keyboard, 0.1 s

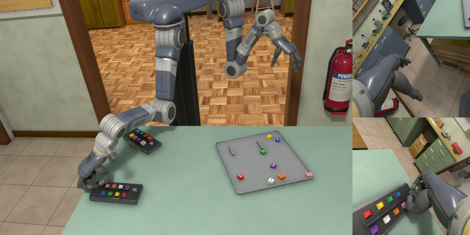R -370 745 734, 0 100 0, -94 0 -35, 9, tips 18 29 106, 18 64 107, 7 44 68, -10 40 60, -22 40 53. L 419 637 1274, 0 100 0, -73 0 69, 96, tips 15 12 123, 21 -106 124, 4 -106 125, -13 -107 122, -28 -104 102. Base. Camera 775, -7 55 83, 99 12 0

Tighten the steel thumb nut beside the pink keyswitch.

R> q11 middle -1 0 2 little 1 0 2
